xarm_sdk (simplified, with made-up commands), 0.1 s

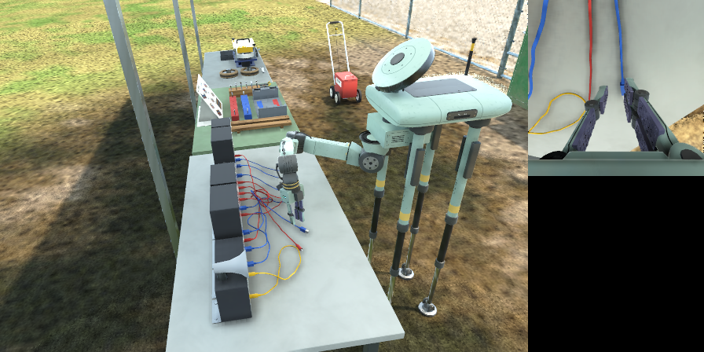R 627 227 884, -8 13 -99, -85 -53 0, 26. Base. Camera 831 1345 1808, -7 -85 -53, -99 12 -7
arm.set_servo_cartesian([627.1, 227.5, 884.0, -179.8, 8.8, -57.7])
arm.set_gripper_position(183)
base.move(0.0, 0.0, 0.0)

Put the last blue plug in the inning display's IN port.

arm.set_servo_cartesian([615.9, 225.2, 873.5, -180.1, 8.6, -50.5])
